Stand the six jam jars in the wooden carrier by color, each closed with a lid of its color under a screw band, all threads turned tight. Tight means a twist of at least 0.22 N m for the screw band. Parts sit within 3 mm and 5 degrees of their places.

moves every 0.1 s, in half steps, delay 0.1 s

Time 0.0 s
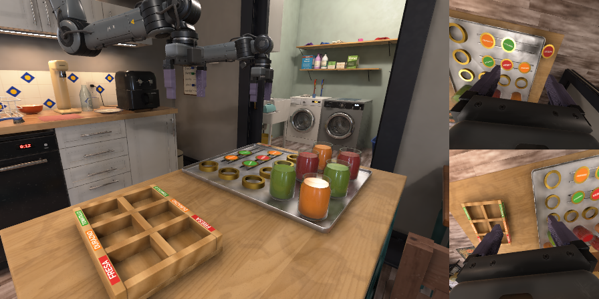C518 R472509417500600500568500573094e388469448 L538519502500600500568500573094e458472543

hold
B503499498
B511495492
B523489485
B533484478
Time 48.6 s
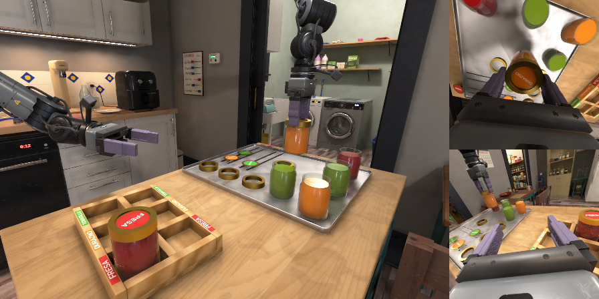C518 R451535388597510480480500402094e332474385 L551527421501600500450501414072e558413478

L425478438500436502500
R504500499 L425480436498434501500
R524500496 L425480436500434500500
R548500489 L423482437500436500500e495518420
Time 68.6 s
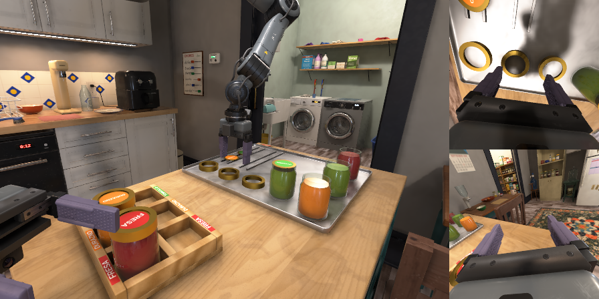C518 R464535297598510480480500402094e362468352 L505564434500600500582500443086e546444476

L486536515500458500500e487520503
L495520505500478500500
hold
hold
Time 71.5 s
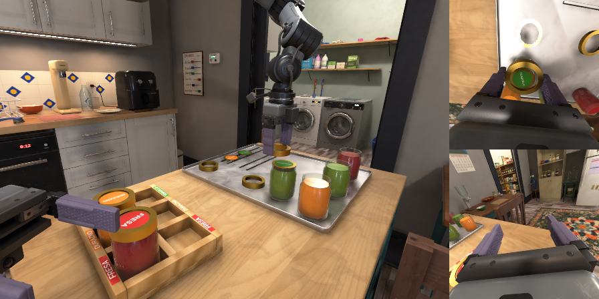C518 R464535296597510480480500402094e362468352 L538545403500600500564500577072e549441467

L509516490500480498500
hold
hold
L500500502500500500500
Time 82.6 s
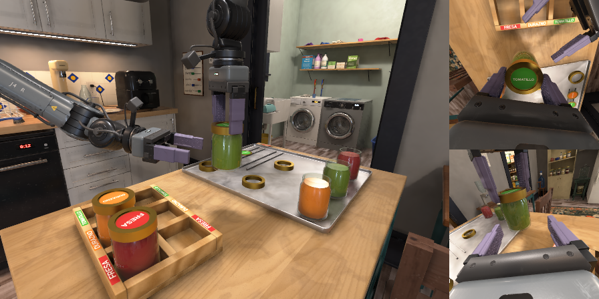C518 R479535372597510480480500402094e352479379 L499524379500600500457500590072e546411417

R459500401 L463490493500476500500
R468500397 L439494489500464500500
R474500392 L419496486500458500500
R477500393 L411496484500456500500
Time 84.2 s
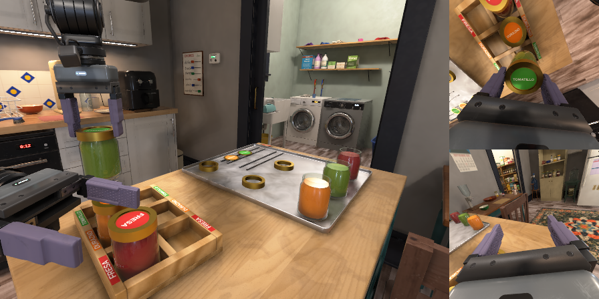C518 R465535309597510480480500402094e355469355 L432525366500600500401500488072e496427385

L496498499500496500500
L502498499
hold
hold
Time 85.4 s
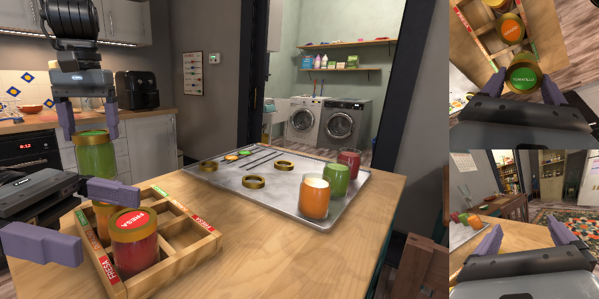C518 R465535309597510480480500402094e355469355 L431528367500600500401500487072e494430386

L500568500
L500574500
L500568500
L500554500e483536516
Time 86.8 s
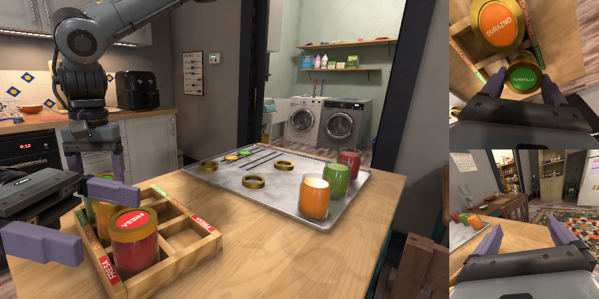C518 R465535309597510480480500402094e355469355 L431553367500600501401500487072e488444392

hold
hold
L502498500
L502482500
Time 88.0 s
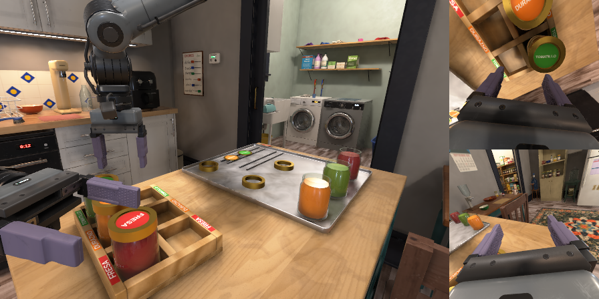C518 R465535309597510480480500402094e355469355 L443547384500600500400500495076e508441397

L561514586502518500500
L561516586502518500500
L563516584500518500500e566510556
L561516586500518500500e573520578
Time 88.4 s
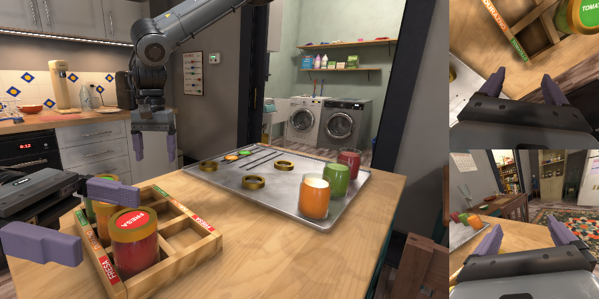C518 R466535309597510480480500402094e355469355 L456550403500600500400500510076e523442407

L561516586500518500500e576524598
L561516586500520500500e574520614
L561516586500520500500e570512625
L561518584500518500500e562502629
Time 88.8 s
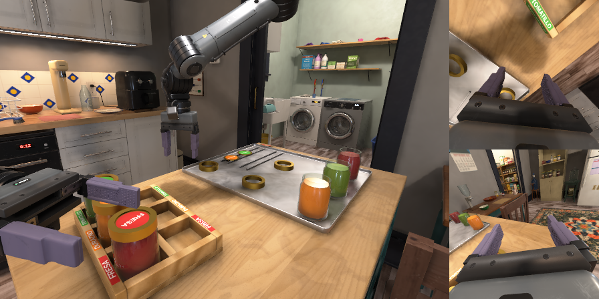C518 R465535309597510480480500402094e355469355 L470554422500600500403500524076e539446431

L561518584500518500500e554492631
L561518586500518500500e543482631
L561520586500520500500e534474626
L561520584500520502500e523470619
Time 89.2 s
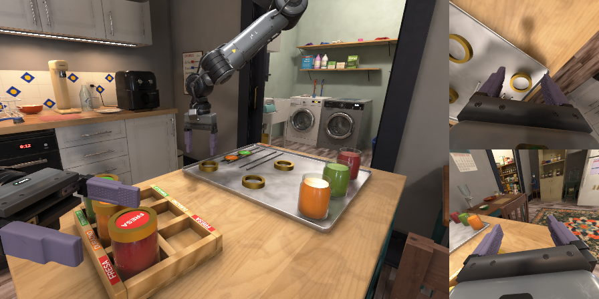C518 R465535309597510480480500402094e355469355 L483558441500600501407500537076e548443460

L561520584500520502500e513468613
L561520584498520500500e507468597
L559522583498520500500e501470579
L555524576500518500500e498476557
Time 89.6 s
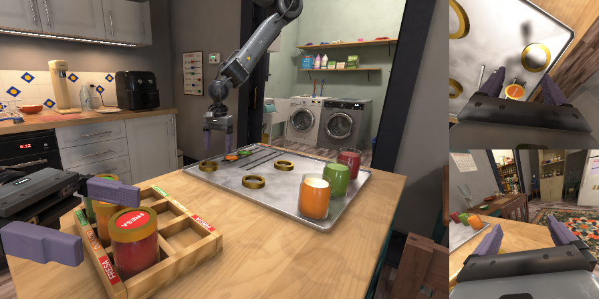C518 R465535309597510480480500402094e355469355 L497562460500600500414500550076e550436481

L549522566500518500500e499482535
L537522549500516500500
L523520533500510500500
L510512517
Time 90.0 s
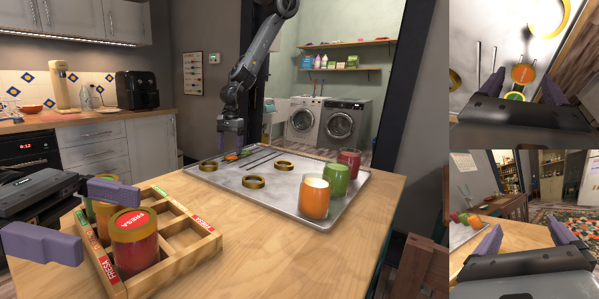C518 R465535309597510480480500402094e355469355 L507567474500600501421500561076e550434486

L503504505500502500500
hold
hold
hold
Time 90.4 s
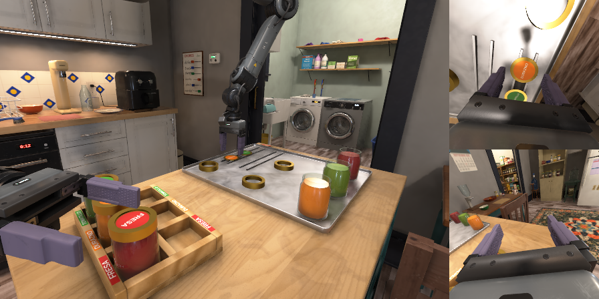C518 R465535309597510480480500402094e355469355 L508568475500600500421500562076e549434487

L498516500
L498532500
L499532498
L500522500500500500479
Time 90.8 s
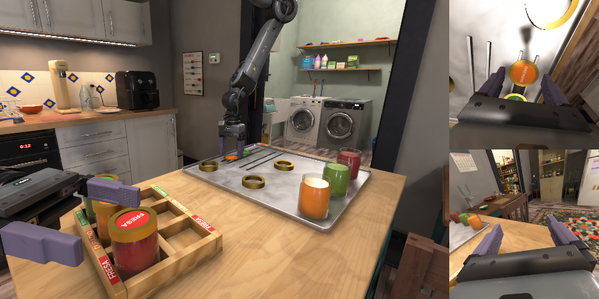C518 R465535309597510480480500402094e355469355 L507574475500600500421500562076e548438484

L502510500
hold
hold
hold
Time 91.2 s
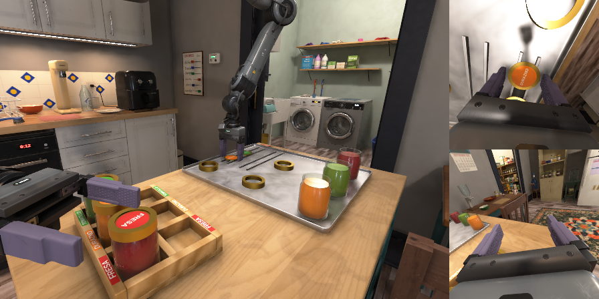C518 R465535309597510480480500402094e355469355 L507575475500600500421500562064e548439484

hold
L500496500
L502482492
L509466482500498500500
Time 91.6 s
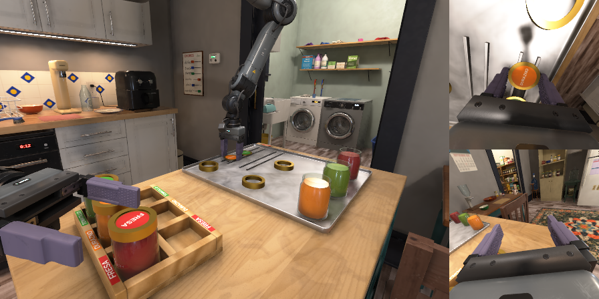C518 R465535309597510480480500402094e355469355 L507573474500600500421500562063e548438484

L523460456500488500500
L535464428500476500500
L540468413500466500500
L544472408500460500500
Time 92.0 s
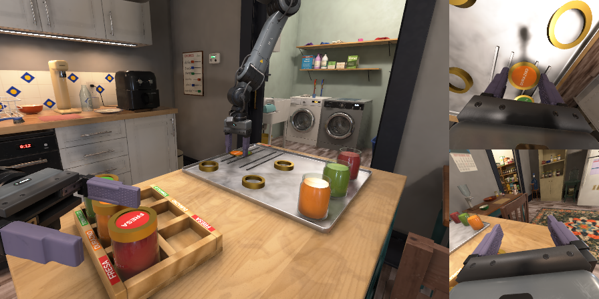C518 R465535309597510480480500402094e355469355 L514565460500600500412500548063e551431484

L544474408500456500500
L542474406500454500500e509494465
L542476407500456500500e508498459
L544478406500456500500
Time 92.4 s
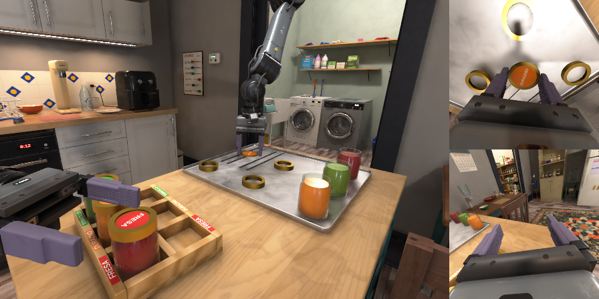C518 R465535309597510480480500402094e355469355 L524559439500600500401500515063e554430477

L544478408500456500500
L544478406500454500500
L544478406500454500500
L544478406500456500500
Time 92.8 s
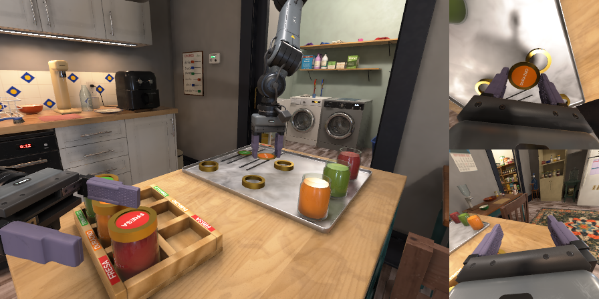C518 R465535309597510480480500402094e355469355 L534554418500600500402500480063e554431468

L544480406500456500500
L544480406500456498500
L542480406500456498500
L542480406500456500500
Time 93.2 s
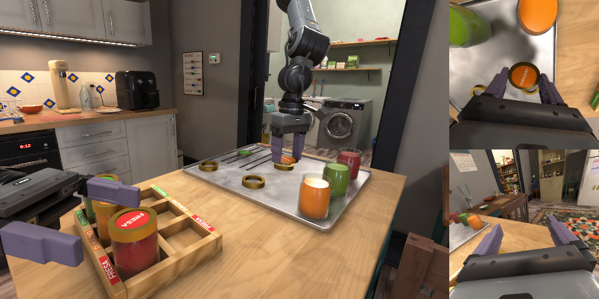C518 R465535309597510480480500402094e355469355 L544549397500600500414500448063e553434455

L540480413500456500500
L538482423500456500500e485502436
L527488441500464500500
L519492457500476498500
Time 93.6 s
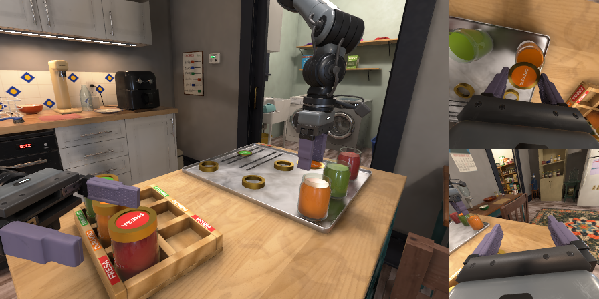C518 R465535309597510480480500402094e355469355 L553546380499600500435500424063e550435442

L509496480500488498500
L503498495
hold
hold
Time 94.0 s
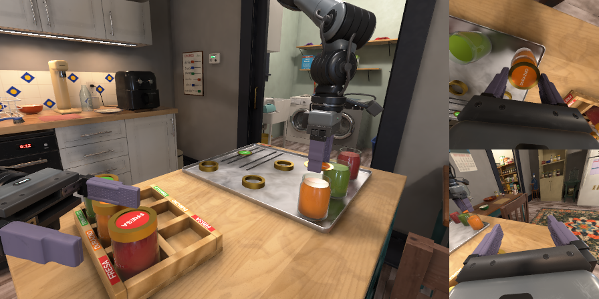C518 R465535309597510480480500402094e355469355 L554545378500600500440500420063e549435439

L500512500
L500524502
L498532501
L498532500
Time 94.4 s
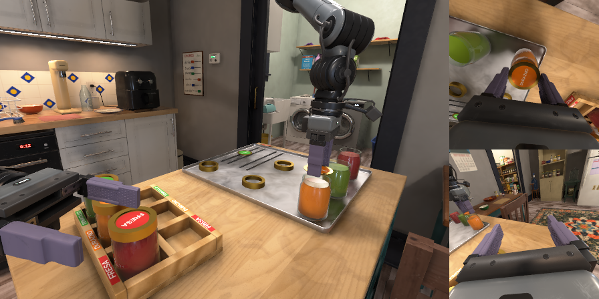C518 R465535309597510480480500402094e355469355 L554550378500600500439500420063e547438438

L500522500
L500510500500500500513
hold
hold
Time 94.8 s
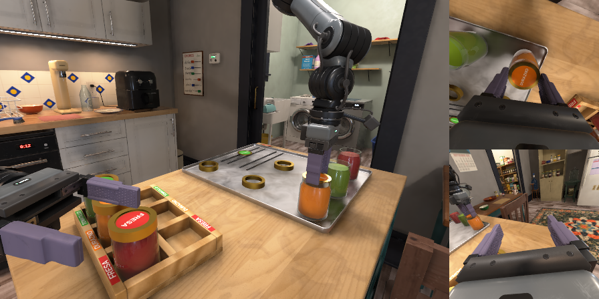C518 R465535309597510480480500402094e355469355 L554553378500600500439500421070e546439436

L500502500
L500498500
L499480506
L492466515500496500510
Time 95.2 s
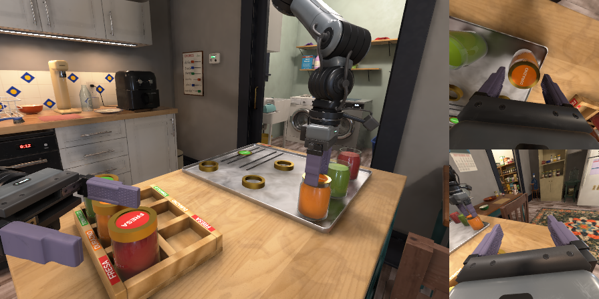C518 R465535309597510480480500402094e355469355 L553551378500600500439500421076e547438438

L472472538500480500500
L451490564500460500500
L443508578500440502500
L443518578500426502500
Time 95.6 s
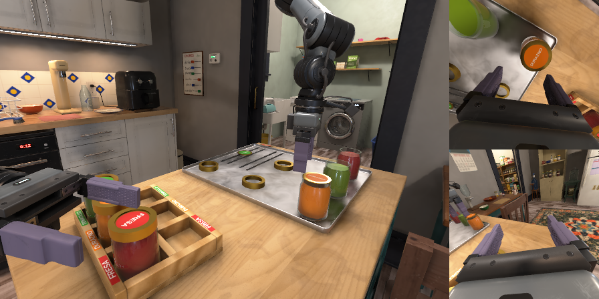C518 R465535309597510480480500402094e355469355 L544548391500600500465500406086e551438452

L444528577500422500500
L442534576500422500500
L444540575500422500500
L449544570500422500500e489518545
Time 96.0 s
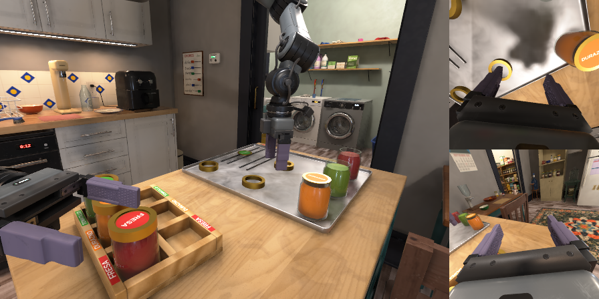C518 R465535309597510480480500402094e355469355 L532555408500600500524500403086e549442466

L453548562500422500500
L462550552500424500500
L475546535500438502500
L487536517500456500500
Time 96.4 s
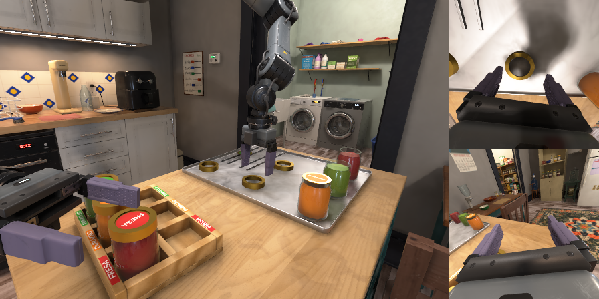C518 R465535309597510480480500402094e355469355 L523566419500600500572500431086e545447473

L497520505500478500500
hold
L500500500500500500500
L500500500500500500500
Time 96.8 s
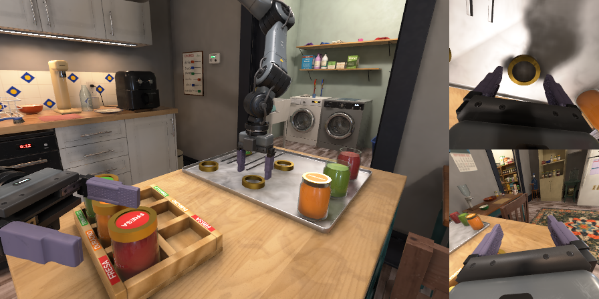C518 R465535309597510480480500402094e355469355 L523569420500600500579500438086e544449473

L498502500
L500518500
L500536500
L500536500
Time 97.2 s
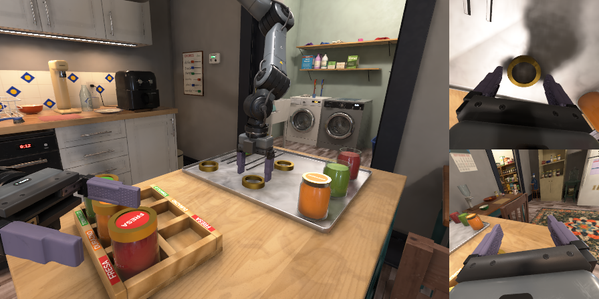C518 R465535309597510480480500402094e355469355 L522573420500600500579500438086e542451472

L500524500500500500474
L502512500
hold
hold
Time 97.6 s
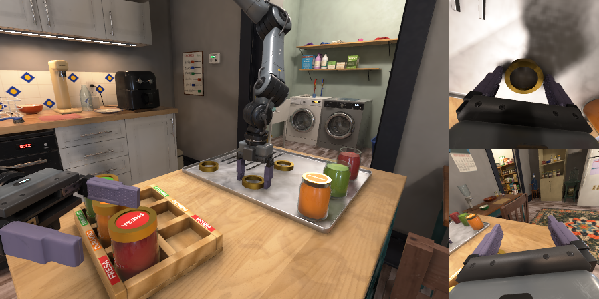C518 R465535309597510480480500402094e355469355 L523576420500600500579500438086e541453471

hold
hold
hold
hold
L500496500
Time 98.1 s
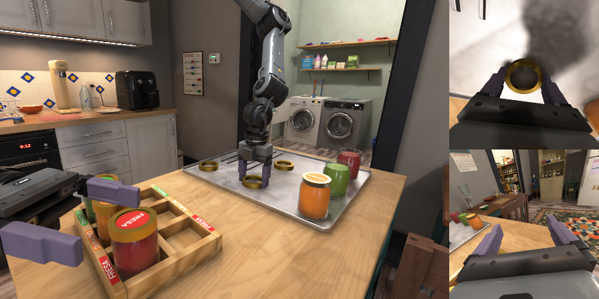C518 R465535309597510480480500402094e355469355 L522576420500600500579500438072e541453471

L500478500
L503456495500496500500
L518438476500478500500
L535430453500458500500
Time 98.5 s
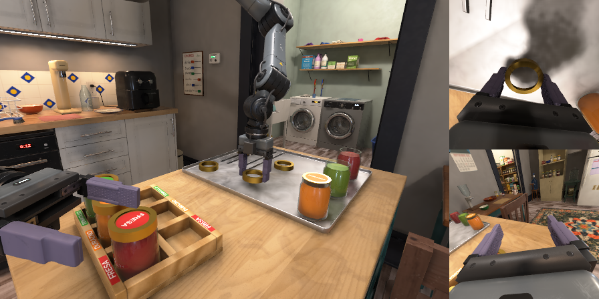C518 R465535309597510480480500402094e355469355 L524567418500600500583500444072e544449473

L547432438500440500500e514482477
L551440430502426500500
L554446425502418500500
L555450423500418500500
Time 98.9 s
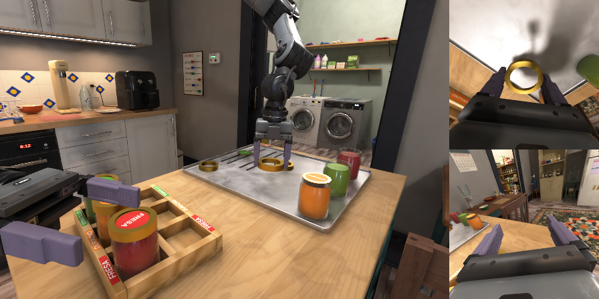C518 R465535309597510480480500402094e355469355 L535553403500600500600500495072e546447466

L557456422500418500500
L559464420500418500500
L556474423500418500500
L550488432500422498500
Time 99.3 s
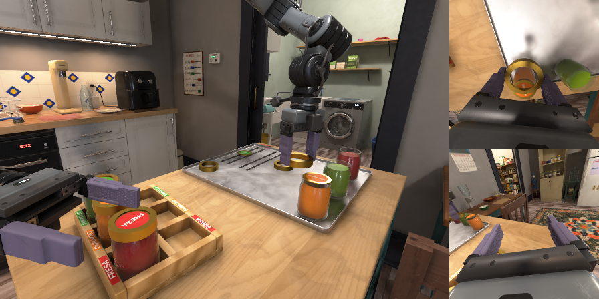C518 R465535309597510480480500402094e355469355 L548545385499600500583501556072e544449454

L535508451500436498500
L519520472500456500500
L509516490500478500500
hold
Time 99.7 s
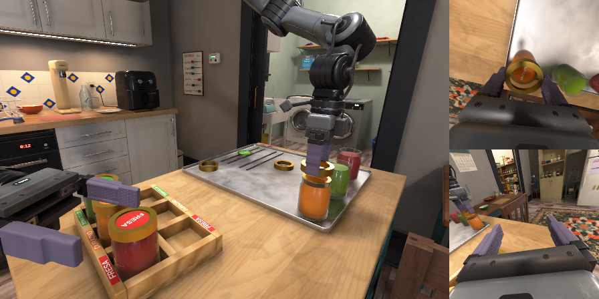C518 R465535309597510480480500402094e355469355 L554548378499600500558500581072e540451445

hold
L500500500500500500500
L500502500
L500508500
L500514500
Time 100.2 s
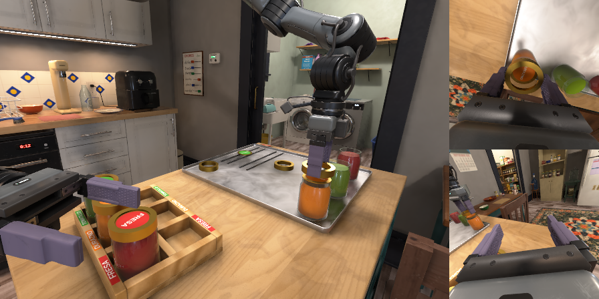C518 R465535309597510480480500402094e355469355 L554548378500600500558500581072e540451444

L498522500
L500526500
L500522500
L500512500
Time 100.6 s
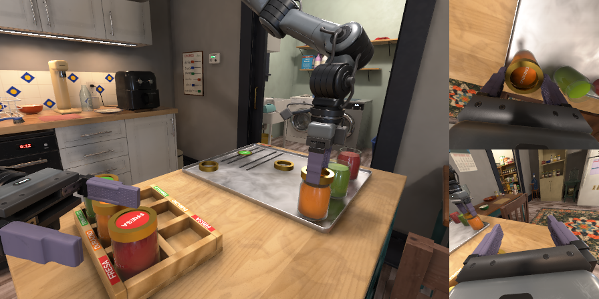C518 R465535309597510480480500402094e355469355 L554553378499600500558500581072e538452443

hold
hold
L498506501500526498500
L498506501498556500500
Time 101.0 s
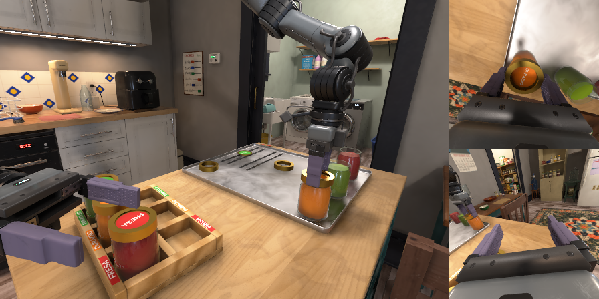C518 R466535309597510480480500402094e355469355 L554553378500600500564500577072e539452443

L498506501500580500500e514482493
L498506501500596500500
L500506502500602500500
L499506504500604500500
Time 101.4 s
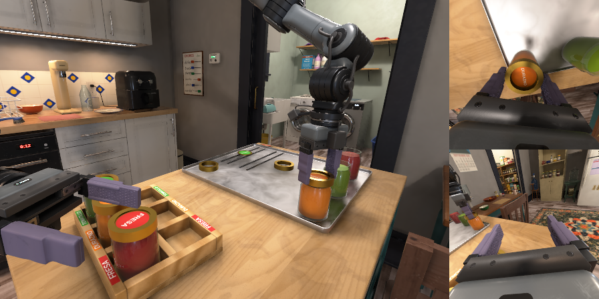C518 R466535309597510480480500402094e355469355 L554553377500600500598500519072e542448441

L499506504500604500500
L497506503500604500500
L497506503500604500500
L497506503500604500500
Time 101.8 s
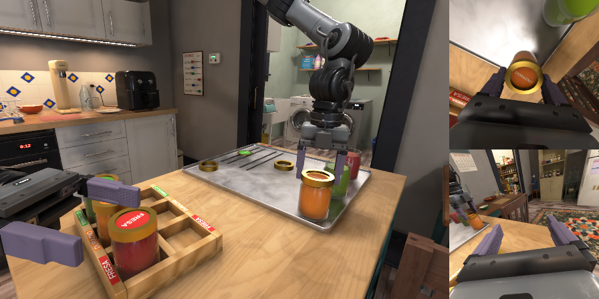C518 R466535309597510480480500402094e355469355 L554554377500600500582500443072e544444439

L497506503500606500500e508478485
L497506503500606500500
L497506503500604500500
L497506503500604500500
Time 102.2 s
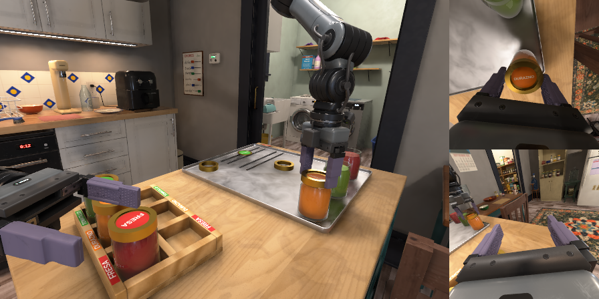C518 R466535309597510480480500402094e355469355 L554554377500600500517500401072e545440436

L497506503500604500500
L497506503500604500500
L497506505500604500500
L497506505500604500500e504476483
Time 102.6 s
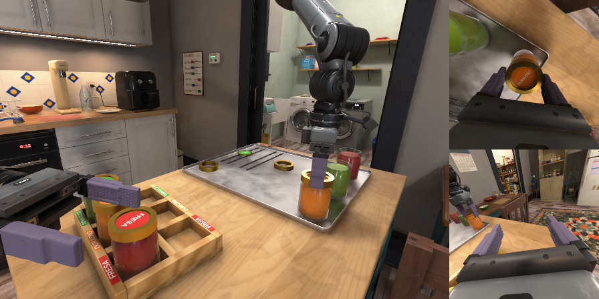C518 R466535309597510480480500402094e355469355 L554554377500600500441500419072e546436433

L499506504500606500500
L499506504500606500500
L499506504500604500500
L499506504500604500500
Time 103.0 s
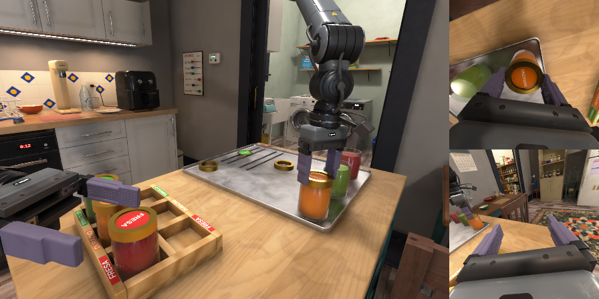C518 R465535309597510480480500402094e355469355 L554554377500600500401500486072e547430428

L499506504500604500500
L499506504500602500500
L499506504500590500500e498496491
R499500504 L499506504500572500500e500506502
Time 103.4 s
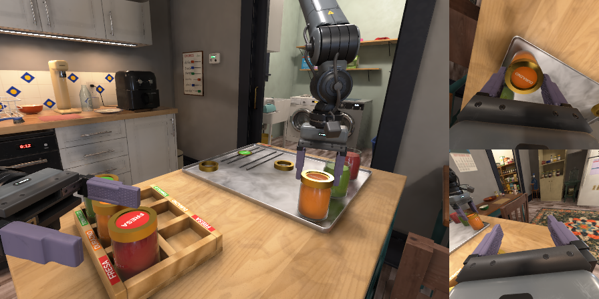C518 R466535309597510480480500402094e355469355 L554554377500600500418500557072e547427425

R501500521 L499506504500548500500
R503500544 L499504504500528500500
R507502570 L499490504500514500500
R509502589 L495472505500502500500
